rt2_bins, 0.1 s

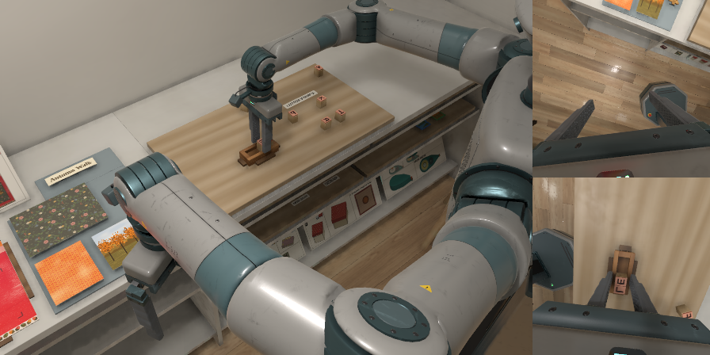R 642 -119 59, 0 0 -100, 89 -45 0, 40. L 491 485 288, 0 0 -100, 0 -100 0, 128. Camera 182 791 996, 30 -62 -73, -90 -43 -1

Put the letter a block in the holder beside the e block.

0 129 128 133 128 128 127 175 128 128 128 128 128 128 0
